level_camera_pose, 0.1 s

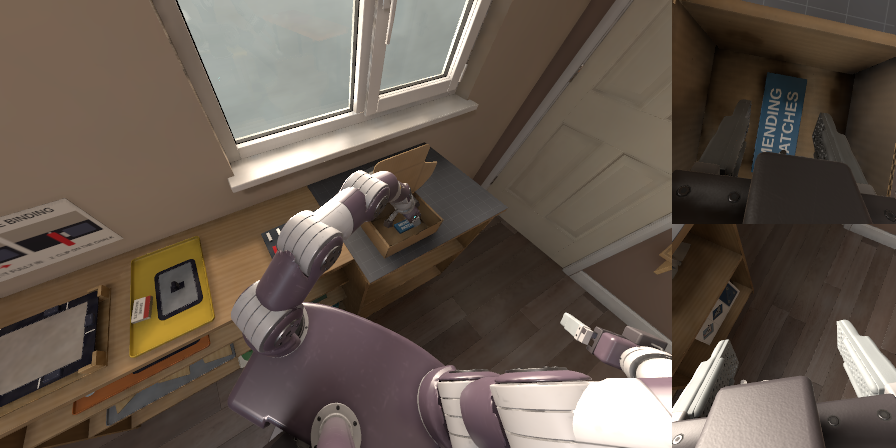R 559 522 90, 43 73 53, 86 -16 -48, 94. L 301 718 546, 45 86 24, 48 0 -88, 59. Base. Head 23 54. Camera 774, 0 81 58, 100 0 0
R640631272543573553586484452094 L575679387545586524548500412059 B500500500 E500500

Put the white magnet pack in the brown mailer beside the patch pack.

L574666386544586525550500413062
